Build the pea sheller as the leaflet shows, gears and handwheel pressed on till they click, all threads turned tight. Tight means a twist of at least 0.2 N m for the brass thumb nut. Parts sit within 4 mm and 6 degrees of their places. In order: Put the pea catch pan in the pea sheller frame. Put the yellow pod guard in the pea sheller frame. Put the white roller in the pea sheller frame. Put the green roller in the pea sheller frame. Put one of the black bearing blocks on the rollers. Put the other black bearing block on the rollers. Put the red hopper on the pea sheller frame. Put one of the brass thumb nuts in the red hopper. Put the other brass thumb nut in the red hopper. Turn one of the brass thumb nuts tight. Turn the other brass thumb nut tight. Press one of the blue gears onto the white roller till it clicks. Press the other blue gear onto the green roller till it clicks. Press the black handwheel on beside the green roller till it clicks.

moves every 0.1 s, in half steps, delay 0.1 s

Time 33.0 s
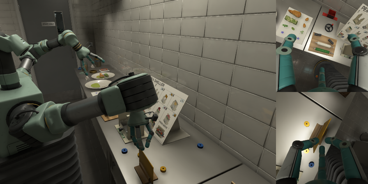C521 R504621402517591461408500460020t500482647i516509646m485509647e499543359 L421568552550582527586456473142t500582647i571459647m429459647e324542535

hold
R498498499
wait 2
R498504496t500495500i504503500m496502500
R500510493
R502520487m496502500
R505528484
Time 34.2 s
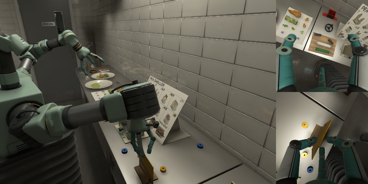C521 R505628399517591461408500460030t500477647i520512646m480511647e501548357 L421568552550582527586456473142t500582647i571459647m429459647e324542535

R502522487
R502514491
hold
R500500497
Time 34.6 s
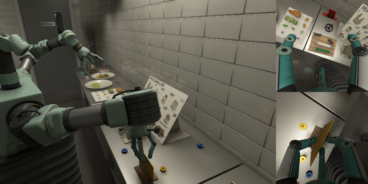C521 R505632398517591461408500460030t500477647i520512646m480511647e502552355 L421568552550582527586456473142t500582647i571459647m429459647e324542535

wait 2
Rt500505500i496498500m505497500
hold
Rt500505500i496497500m505497500
Rt500505500i496497500m505497500
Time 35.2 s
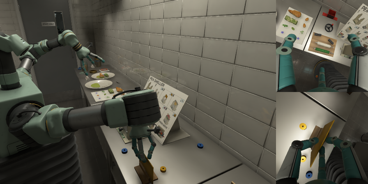C521 R506632398517591461408500460022t500482647i517510647m484509647e502552355 L421568552550582527586456473142t500582647i571459647m429459647e324542535

Rt500505500i496497500m505497500
Rt500505500i496498500m505497499
Rt500505500i496498500m505497499
Rt500505500i496498500m505497500
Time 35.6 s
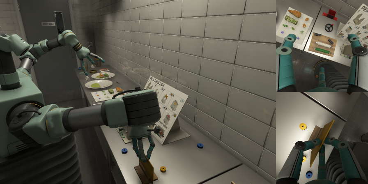C521 R506632398517591461408500460010t500488647i512507647m489506647e502552355 L421568552550582527586456473142t500582647i571459647m429459647e324542535

Rt500503500i496497500m501500500
Rt500499500i495497500m499500500
Rt500499499i495497499m499500499
Ri494496499
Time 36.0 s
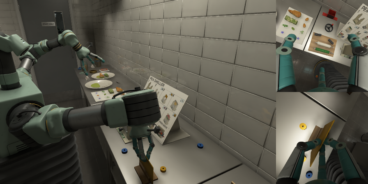C521 R506632398517591461408500460006t500488647i509505648m490506647e502552355 L421568552550582527586456473142t500582647i571459647m429459647e324542535

Rt500516492i484490489m517490489
Rt500529482i471483473m531482474
Rt500535473i464478458m538478460
Rt500533474i465478460
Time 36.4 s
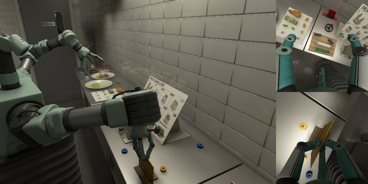C521 R506632398517591461408500460000t500492646i504504646m494504645e502552355 L421568552550582527586456473142t500582647i571459647m429459647e324542535

R498496499t500532475i465478459
R498490499
R498480499
R498464499
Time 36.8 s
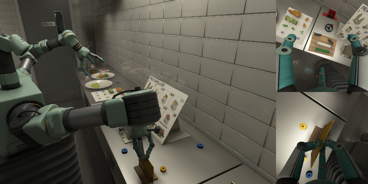C521 R506631398517591461408500460000t500492645i504504646m495504644e502552355 L421568552550582527586456473142t500582647i571459647m429459647e324542535

R498456499m535478462
R497456498
R497466498
hold
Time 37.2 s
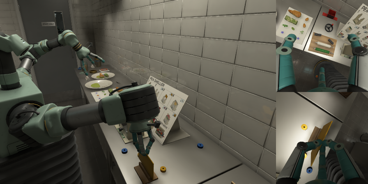C521 R505625398517591461408500460000t500492645i504504646m495504644e500548354 L421568552550582527586456473142t500582647i571459647m429459647e324542535

hold
hold
R510488497501488506500
R520476497503474512500
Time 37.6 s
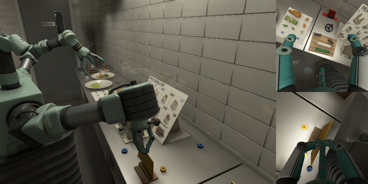C521 R505623398517591461408500460000t500492645i504504646m495504644e500547354 L421568552550582527586456473142t500582647i571459647m429459647e324542535

R536454502509450522500
R547438508511428528500e484484458
R550422523514410531500e485484464
R548416536516400532500
